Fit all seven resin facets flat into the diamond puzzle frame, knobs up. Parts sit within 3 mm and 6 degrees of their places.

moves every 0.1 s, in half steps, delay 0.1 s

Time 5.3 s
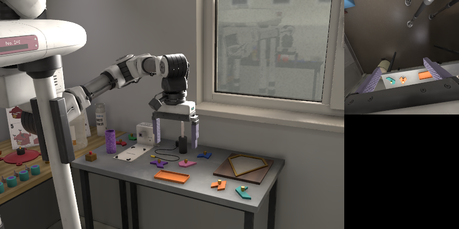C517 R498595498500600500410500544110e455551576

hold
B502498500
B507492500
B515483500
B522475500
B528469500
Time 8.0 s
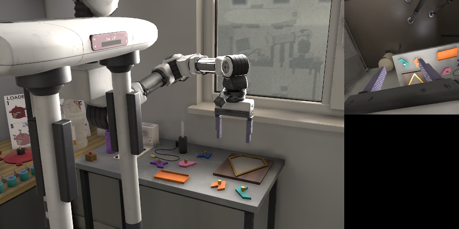C517 R544600516500600500411500546077e498554594

R492594581500508500464
R492598581498508500500
R490600579500508500500
R492598579500508500500
R492594577500510500500
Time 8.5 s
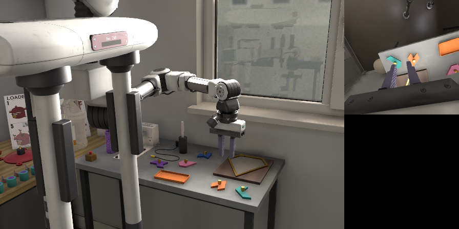C517 R542625537500600499415500553027e483569606

R493588571500508500500
R496574552500506498500
R497556536500504498500
R497534518
R501516508
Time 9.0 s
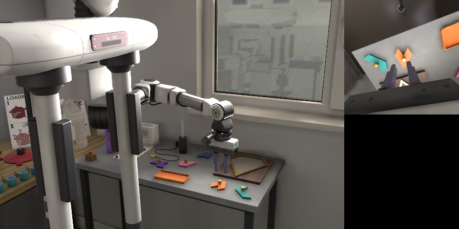C517 R540645552500600499418501558027e471580612

hold
R500500500
hold
hold
R498508498502502502500
R496518498
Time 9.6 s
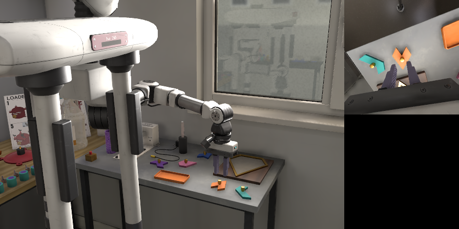C517 R540648554501600499419501558027e470581612

R496532498
R496540498
R496536498
R498524500e500518498
R500512500
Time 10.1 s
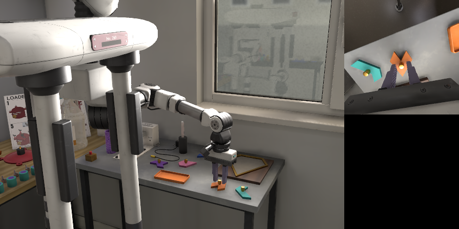C517 R539657554500600500419500559027e471584612

hold
hold
R500500500502500500473
hold
hold
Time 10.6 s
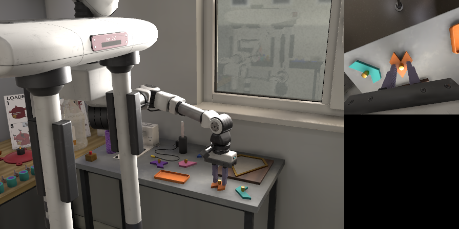C517 R539658554500600501419499559027e471586611

hold
hold
hold
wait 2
R500490500
R500478502
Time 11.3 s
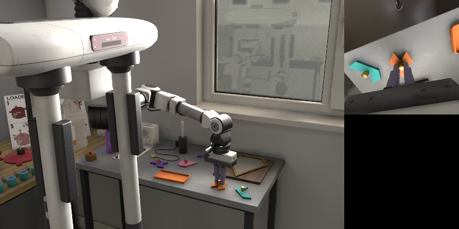C517 R539658554500600501419499559012e471586611

R507456514
R516440531500496500500
R531442562500490500500
R540458585500486500500
R549478601500486500500
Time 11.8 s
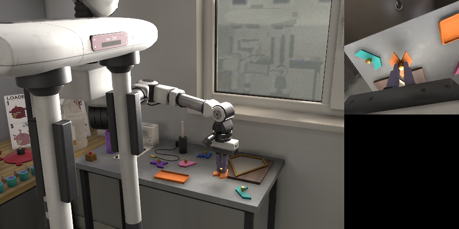C517 R541648558500600501418499557012e469579612

R552494605500484500500e496500500
R552500607500484500500e504506500
R552502607502484500500
R552500605502484500500
R549500601502484500500
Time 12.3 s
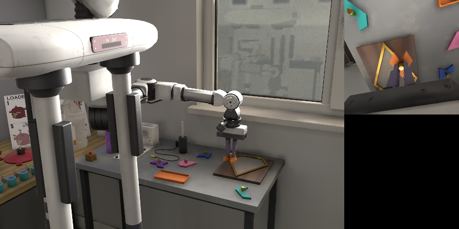C517 R555644588499600500410499544012e469579612

R540504583502488498500
R531508562502492498500
R519522535
R507534512500498500500
R502532500
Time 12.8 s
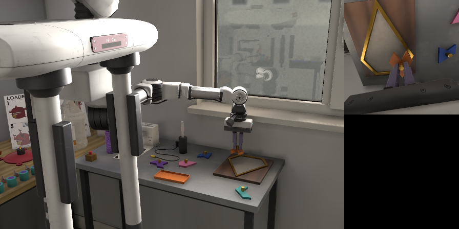C517 R564644606500600501406500535012e474580611

R500520500
R500510500
hold
hold
hold
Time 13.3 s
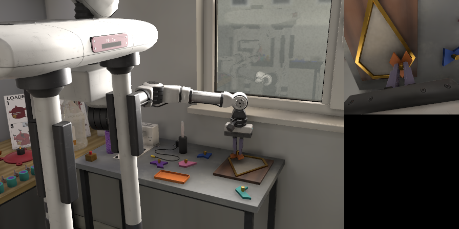C517 R565650607500600501406500535012e475582610

R500502498
R502506500
R502508500
R500510500
R500512500
R500512502
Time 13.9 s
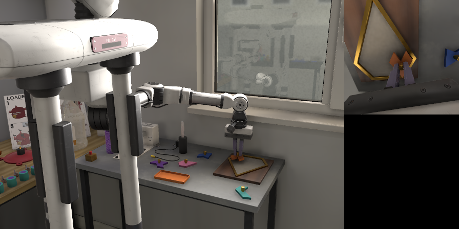C517 R565652607500600501406499535012e475583610

R500510502
R500508500
hold
R500500500
hold
R500500500500500500510
R500500500500500500508
hold
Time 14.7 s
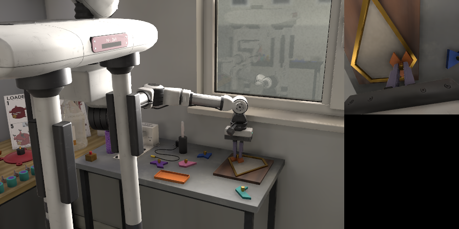C517 R565654607500600501406500535012e475584610

hold
hold
R500490500500496500500
R500476500500490500500
R492454499500482500500
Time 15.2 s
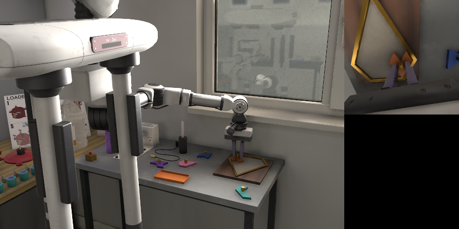C517 R565654607500600501406499534020e475584610

R482434499500476500507
R464430501500468500500
R444438502500462500500e445474518
R422452504500454502500
R408462505500448500500
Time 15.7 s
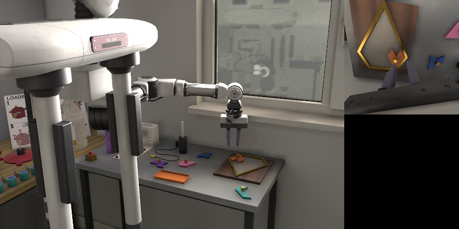C517 R558639607500600501401500510027e467576613

R394474506500444500500
R384478510498442500500
R379486513498438500500
R377490517498434502500
R377496521500432502500
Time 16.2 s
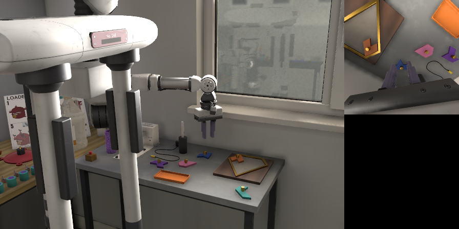C517 R530632609500600501408501460027e439572616

R377498525500430500500
R378502529500430500500
R380502533498428500500
R382504539498426500500
R383504543500426500500
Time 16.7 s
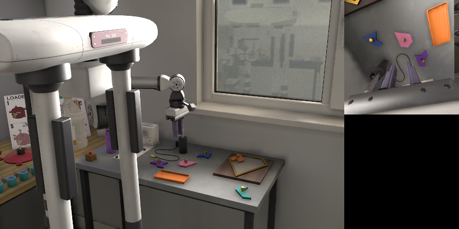C517 R497631616500600501450501413027e407570609

R385506548500426502500e408502443
R388506554500426502500e420508444
R390506558500426500500e432504445
R392506562500428500500e444498450
R395512568500428502500e457504459
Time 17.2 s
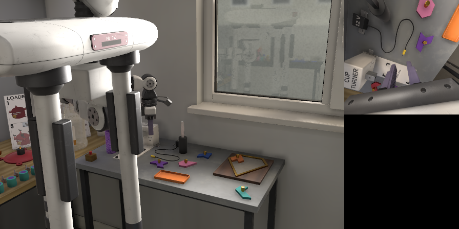C517 R467632629500600500516500401027e384571594

R399512573500430502500
R403514577500432500500
R410516581502434500500
R420522580502436502500
R429528577500440502500
